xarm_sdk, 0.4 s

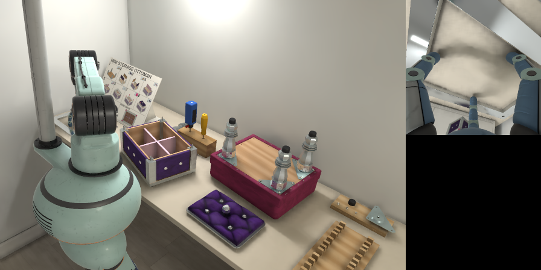R 302 606 19, 1 0 -100, 2 100 0, 132, tips 0 -74 146, 64 36 147, -64 37 147. Base. Camera -496 -825 903, 67 54 -51, 66 -75 6
arm.set_servo_cartesian([302.0, 605.9, 19.2, 179.8, 0.3, 178.7])
arm.set_gripper_position(788)
arm.move_thumb(0.0, -74.3, 146.4)
arm.move_index(63.7, 36.5, 146.7)
arm.move_middle(-64.0, 37.0, 146.6)
base.move(0.0, 0.0, 0.0)

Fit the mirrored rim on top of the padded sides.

arm.set_servo_cartesian([302.1, 606.2, 10.9, 179.8, 0.3, 178.7])
arm.set_gripper_position(790)
arm.move_thumb(0.0, -73.6, 146.9)
arm.move_index(63.9, 37.3, 147.2)
arm.move_middle(-63.9, 36.8, 147.1)
